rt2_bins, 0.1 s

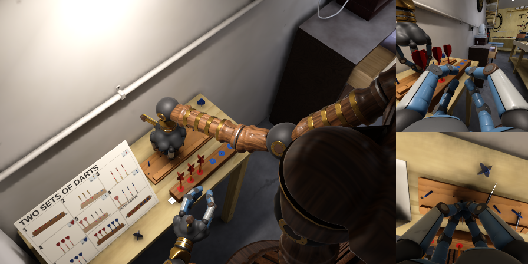R 667 63 48, 2 1 -100, -52 -86 -2, 0, tips 0 -9 179, 11 0 181, 0 10 180, -11 1 180. L 428 110 92, 43 -90 0, -64 -30 71, 28, tips 0 24 178, 24 0 179, 0 -24 179, -24 0 179. Base. Camera 46 575 1431, 37 -40 -84, -70 -71 3

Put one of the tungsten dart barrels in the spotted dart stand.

0 128 128 132 128 128 128 255 128 128 128 127 128 128 128 127 128 129 128 128 128 128 128 128 128 128 218 128 128 128 128 128 128 128 128 128 128 128 128 128 128 128
